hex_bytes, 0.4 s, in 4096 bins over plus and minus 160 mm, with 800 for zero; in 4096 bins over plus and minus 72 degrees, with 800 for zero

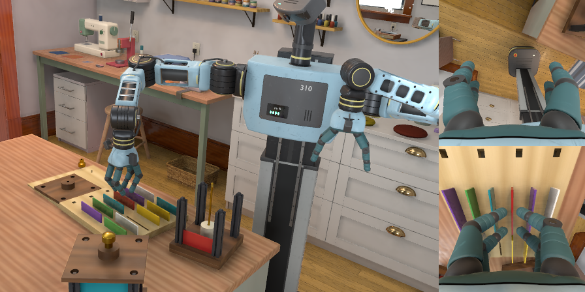R -233 638 1235, 0 100 0, 67 0 74, 13, tips 19 -15 131, 19 15 131, -19 15 131, -19 -15 131. L 347 435 1089, 0 100 0, -96 0 29, 112, tips 19 66 131, 19 -66 131, -19 -66 131, -19 66 131. Base. Camera 712, 3 36 93, 100 -8 0

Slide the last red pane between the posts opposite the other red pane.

7F08027FF800800800E1B800800800800800800800800800800800800800800800800800800000800800800800800800800800800800800800800800800
